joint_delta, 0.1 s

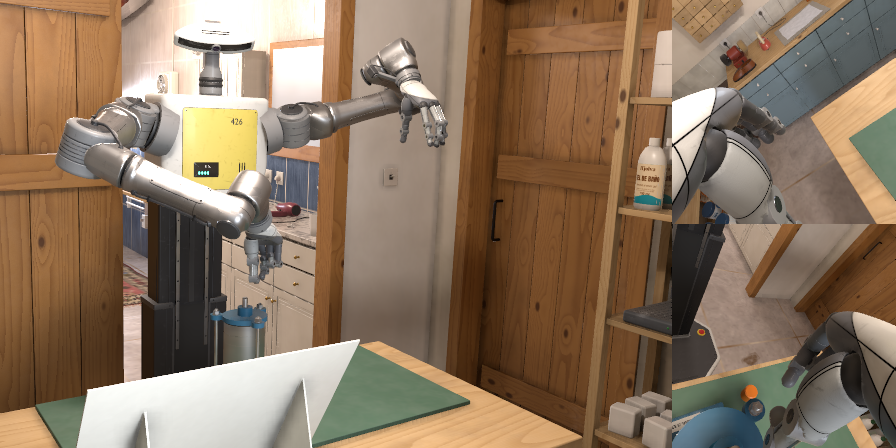R joints 73 49 -86 85 -53 68 85, 533 -95 243, 1 1 -100, -65 76 0, 11, tips 17 31 122, 18 70 123, 7 47 78, -11 45 69. L joints 69 97 -40 136 86 -79 62, 522 340 553, 0 0 -100, -100 0 0, 104, tips 9 10 133, 25 -112 135, 7 -113 135, -11 -113 131. Torso joints 932. Base. Camera 1878 -829 626, -81 56 -16, 56 83 4

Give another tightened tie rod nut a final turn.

R542429487395489686281500t500500500i500500500m500501501r500499502 L500501500501501501500500 B500500500
